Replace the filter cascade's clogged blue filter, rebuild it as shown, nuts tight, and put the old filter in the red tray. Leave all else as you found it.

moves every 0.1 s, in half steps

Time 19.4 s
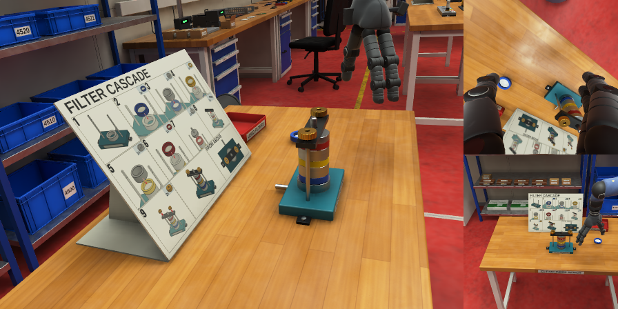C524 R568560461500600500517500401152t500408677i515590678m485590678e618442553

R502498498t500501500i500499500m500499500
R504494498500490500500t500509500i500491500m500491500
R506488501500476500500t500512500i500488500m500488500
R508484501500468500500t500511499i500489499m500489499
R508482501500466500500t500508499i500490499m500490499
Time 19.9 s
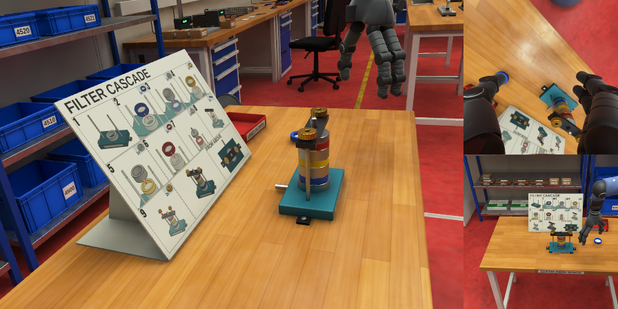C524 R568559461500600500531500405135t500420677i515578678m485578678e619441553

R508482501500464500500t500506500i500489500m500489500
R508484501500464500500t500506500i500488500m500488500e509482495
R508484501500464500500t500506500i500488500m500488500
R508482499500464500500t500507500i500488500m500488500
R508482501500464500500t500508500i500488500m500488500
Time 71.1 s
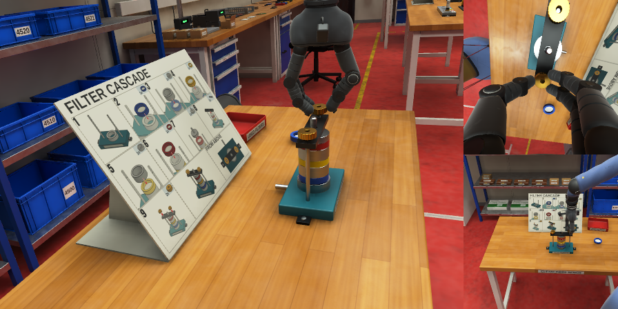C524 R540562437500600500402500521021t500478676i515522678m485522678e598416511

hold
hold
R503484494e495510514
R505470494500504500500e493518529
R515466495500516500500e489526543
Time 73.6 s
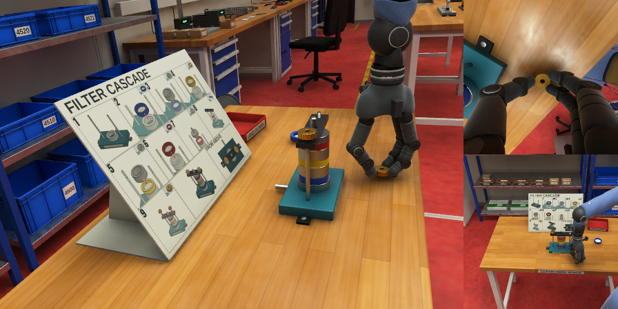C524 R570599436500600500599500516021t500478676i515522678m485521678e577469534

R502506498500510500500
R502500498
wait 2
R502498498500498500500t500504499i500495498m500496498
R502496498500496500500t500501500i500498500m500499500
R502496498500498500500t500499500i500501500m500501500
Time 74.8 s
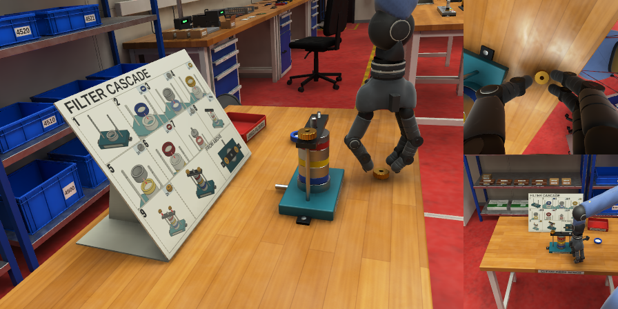C524 R570594436500600500600500500033t500472676i515528678m485527678e578467535

R502416498500560500500t500497500e518456518
R500404498500570500500
R497396494502578500500
R491396491502582498500
R480406484502586498500e512460497
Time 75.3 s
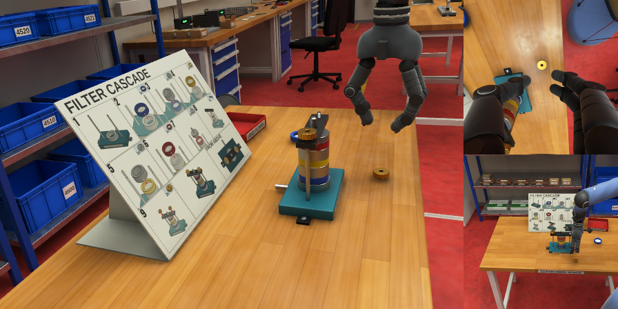C524 R569569435500600500579500438037t500470676i515529678m485529678e583456538

R466420476502588498500e508460481
R452436463502590500500e513432457
R438454455502590500500e519408434
R425470448500588500500e510430423
R417482445500584502500e489482429
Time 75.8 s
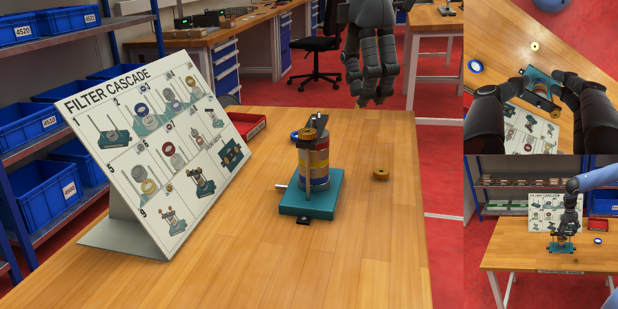C524 R555554425501600500508500400037t500469676i515529678m485529678e586437524

R417494447500576502500e476520437
R421500449500570502500e479516433
R428500454500564502500e487500430
R440500458500558504500e486508440
R455512465500558504500e480530458
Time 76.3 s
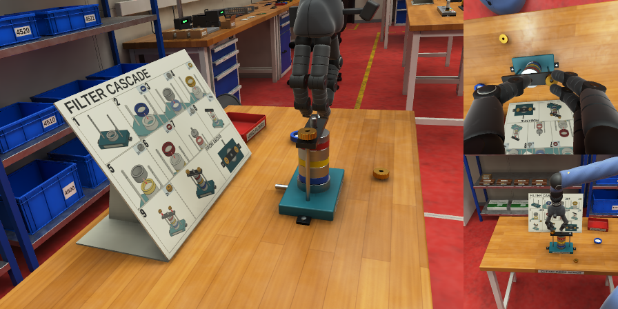C524 R535554414501600501451501413037t500469676i515529678m485529678e582439506

R468526477500562502500e477546473
R483534488500556502500e477548490
R494536495500548502500e482542500
R502528498500534502500
R504516498500520502500
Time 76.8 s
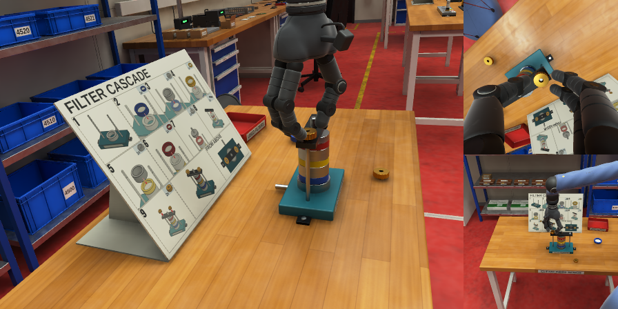C524 R529562410501600500415501447037t500469676i515529678m485529678e578448503

R502504496500510502500
hold
R504498498
hold
Rt500503500i500496500m500496500
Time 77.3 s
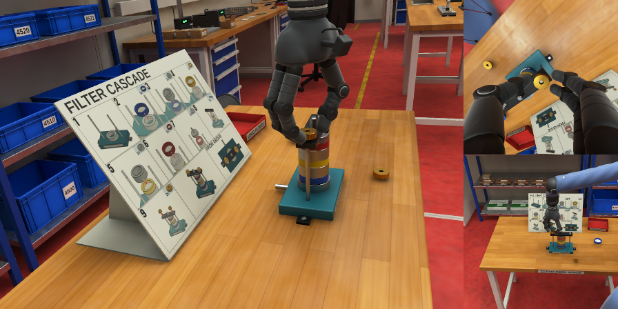C524 R529563410500600500412500453037t500469676i515529678m485529678e577449504

R502498498t500511500i500489500m500488500
R504500500500496500500i500489500
R504500500500484500500i500494500m500494500
R502498500500470500500t500505498i500497499m500496498
R502498498500462500500t500515493i500489495m500487494
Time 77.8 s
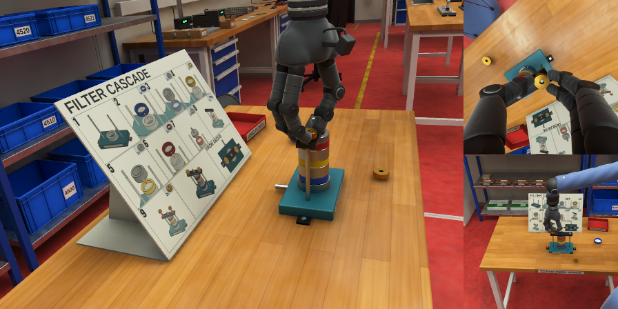C524 R529563410500600500416500446022t500477677i515521678m485522679e578449504

R502498498500460500500t500518492i500487494m500485494e503490492
R502498498500460500500t500519492
R502496498500460500500t500521490i500486494m500485494
R502496496500462500500t500523489i500483493m500483493
R505496494500460500500t500524488i500481492
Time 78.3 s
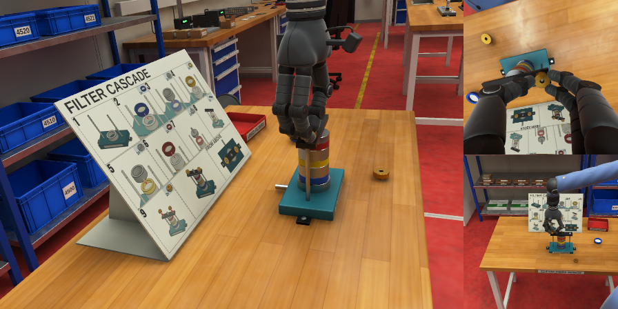C524 R529564411500600500443500418019t500478675i515521677m485519677e579446503

R505496494500460500500t500523489i500480492e505488490
R505496494500460500500
R505494494500460500500
R505496494500458500500
R505496494500458500500
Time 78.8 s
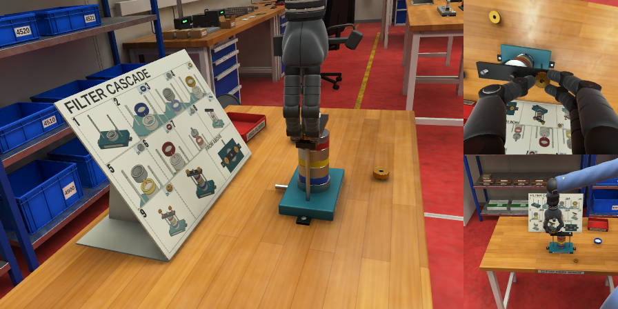C524 R529564411500600500472500404019t500479675i515521677m485519677e580442501

R505494494500462500500e505490490
R507494495500478500500
R507496495500492500500
hold
hold
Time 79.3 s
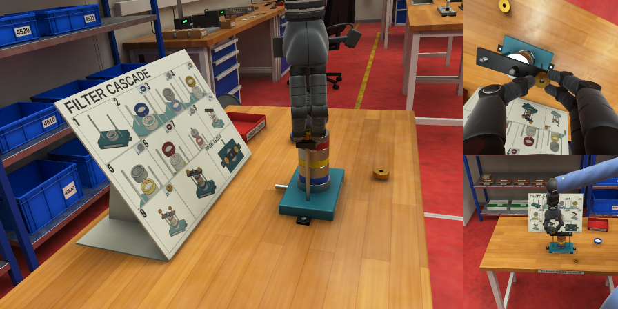C524 R528564411500600500493500400019t500478675i515521677m485519677e581440500

R505494494500458500500t500519492i500485495m500488496
R505494494500416500500t500515494i500488496m500491497e510476481
R505494494500398500500t500512495i500490497m500494498
R505494494500396500500t500510496i500492497m500495498e517468476
R502494496498396500500t500509497m500496499
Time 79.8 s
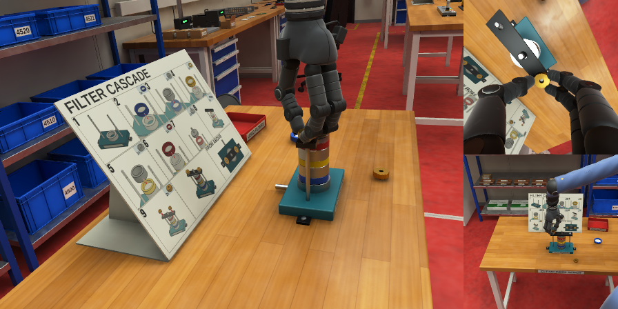C524 R528564410500600501558500418020t500477675i515521677m485519677e584433496

R502492496498398500500t500509497i500493498m500497499e517468470
R502494496500396500500t500508497i500494498e520466466
R502492496500398502500m500498499
R502494496500398500500t500507498
R502494496500398500500e520470464
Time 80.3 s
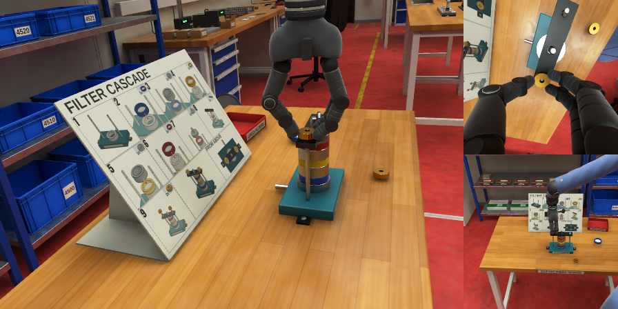C524 R528564410500600500599500490021t500477675i515522677m485520677e590424488

R502494496500398500500
R502494496500400502500t500506498
R502494496498402500500e522476464
R502494496498402500500e517480468
R502494496500402500500e506494485
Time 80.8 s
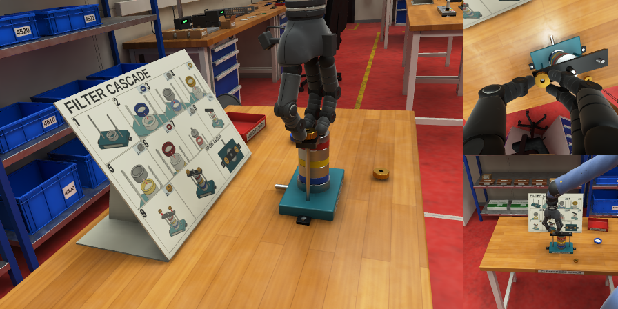C524 R529564409500600500560500580021t500478675i515523678m485521677e596416479

R502494498500402502500e498504496
R502494498500404500500e498506500
R504494498500404500500e496506500
R502496498500404500500t500504498e494506499
R502494498500402500500e496504500
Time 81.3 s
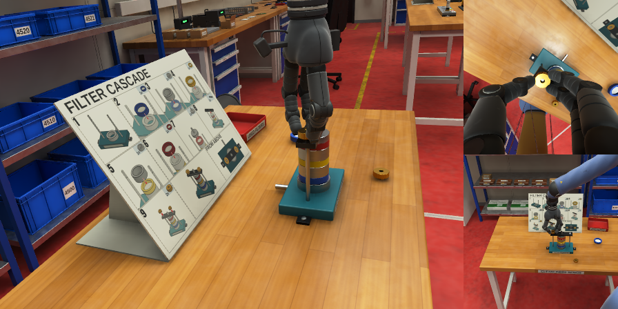C524 R529563409500600500474500597021t500478675i515523678m485522678e597415478

R502494496500402500500e496506502
R502496496500402502500e496506502
R504496498500402500500m500495498e496506502
R504496498500404500500t500505499e494506499
R502496496500422500500e494506499
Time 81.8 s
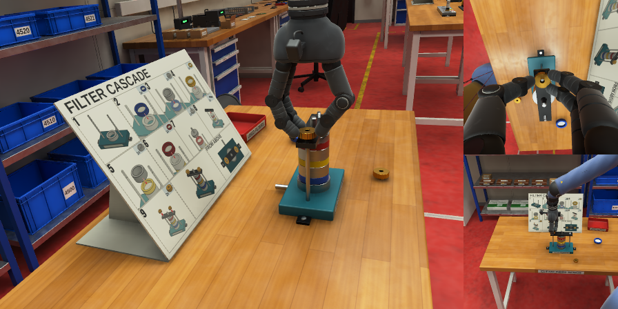C524 R530563410500600500408500539021t500478675i515522677m485521677e597415479

R502496496500458500500
Ri500494498
hold
hold
R502498498500500500500
hold
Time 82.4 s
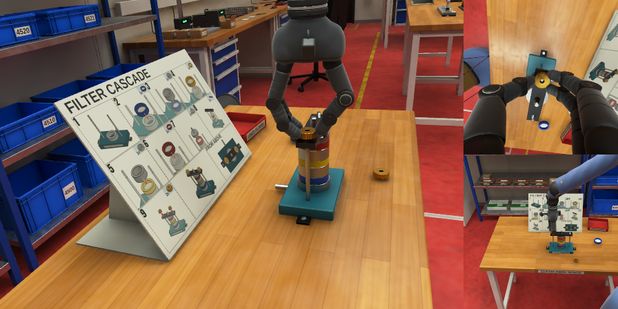C524 R530563410500600500402500521022t500478675i515522677m485522677e597415479

Rt500507498i500493498m500494499
hold
R502498498500500500500
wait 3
R504496496500504500500t500505499i500495499m500496499e491512505
R505496494500514502500t500502500i500498500m500499500e482522522
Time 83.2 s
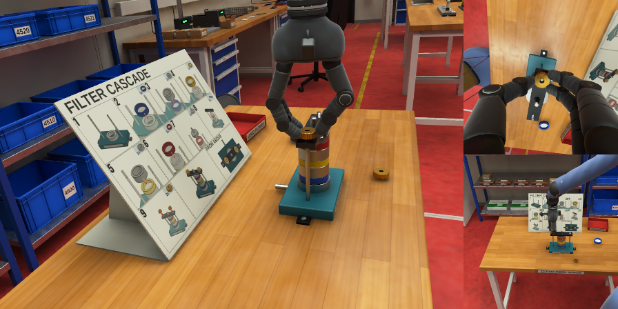C524 R530563410501600500402501522021t500478676i515522677m485521678e597415479

R503496492500550502500t500499500i500501500m500501500e463546546
R503494494500588500500t500497500i500502500m500501500
R500496496500606500500t500496499i500503499m500501499
R502496496500608500500t500497500
R502496496500604500500t500499500i500501500
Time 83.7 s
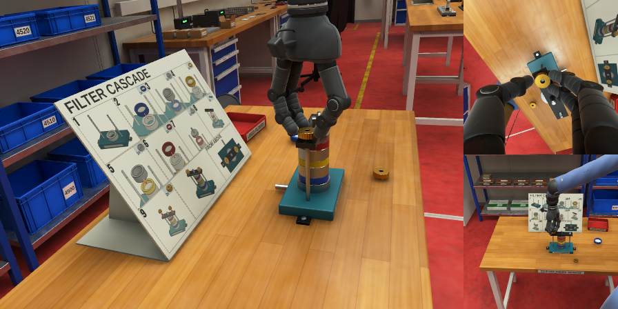C524 R529563409500600500435500576027t500475675i515524677m485525678e589425491

R500496498500604500500
R500498498502604500500
R500500498502604500500e476540514
R500498498500604500500t500499500i500501500m500502500
R500496500500604500500
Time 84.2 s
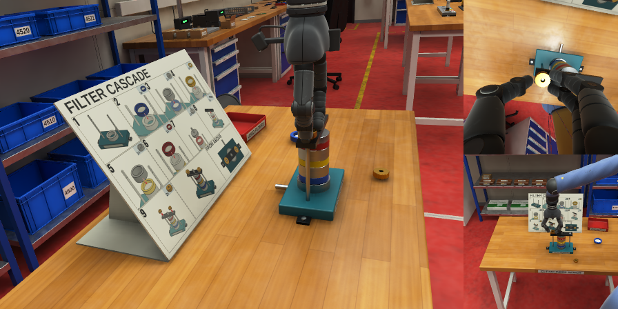C524 R529562409500600500527500596028t500474676i515525677m485525678e583435498

R502498500500604500500e481540512
R500498500502604500500t500499500
R502498500502604500500t500499501i500501501
R502500500500600500500t500499501e485536510
R502500500500600500500
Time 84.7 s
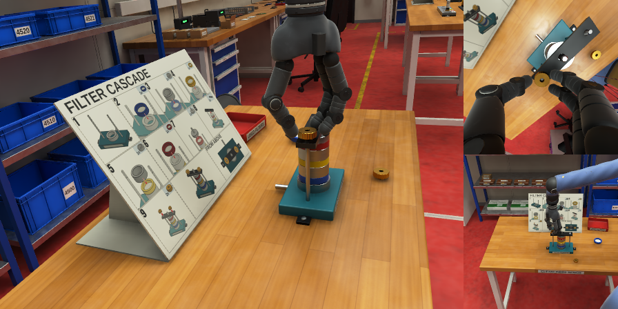C524 R528562409500600500597500524032t500472676i515527678m485527678e579445502

R504496500502600500500t500499500
R504496500502600500500
R504500500500600500500e487534507
R502500500500600500500
R504498500500598500500
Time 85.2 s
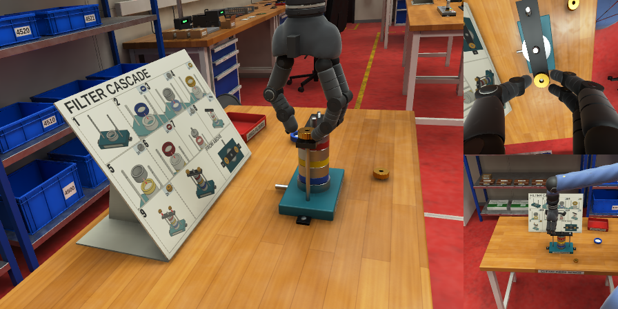C524 R528562410500600500583500444033t500471676i515527678m485527678e576453505

R504498498500600500500e489532505
R506500501502600500500
R506498499502598500500
R504498498500596500500e491528505
R504500498500592500500
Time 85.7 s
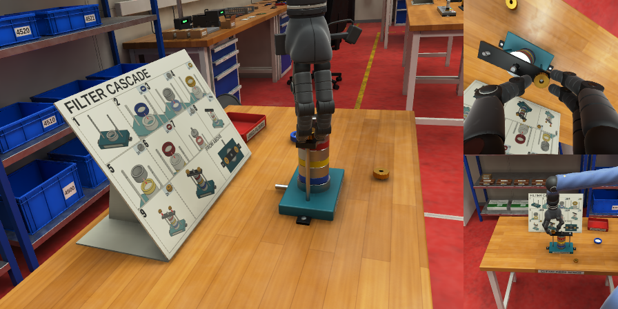C524 R529563410500600500496500400033t500471676i515527678m485527678e574460507

R504500498500588500500e496512500
R506500497500588500500e496510496
R505498494500588500500e498502496
R504500496500590500500
R504498496500594500500e494520499
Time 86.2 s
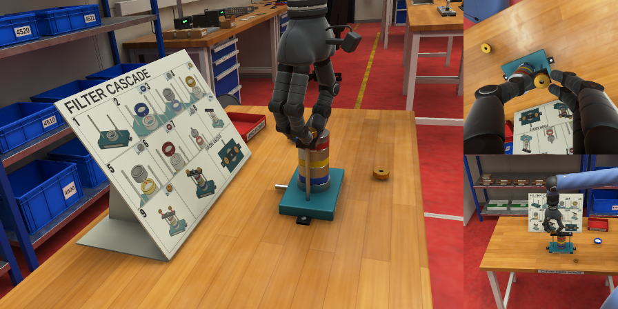C524 R529563410500600500424500436033t500471676i515527678m485527678e573462508

R504500498500582500500
R502498498502546500500
hold
hold
hold
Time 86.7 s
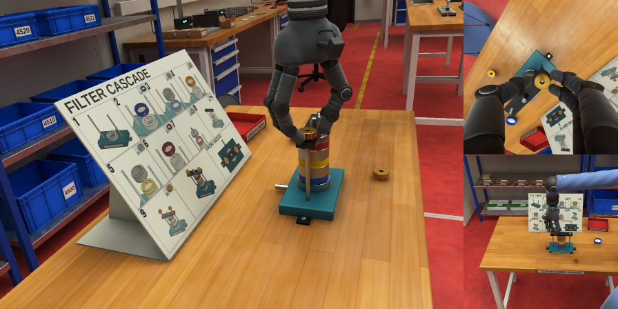C524 R529563410501600500405501469033t500471676i515527678m485527678e572464508

R502498498500498502500t500506500i500494499m500496500e502494500
R502498498500496502500t500510500e504486498
R502496498500494500500t500505500i500495500m500496500e502490496
R502496498500488500500t500499500i500496500m500496500e500496496
R502496500500456500500t500502499i500498500m500498500
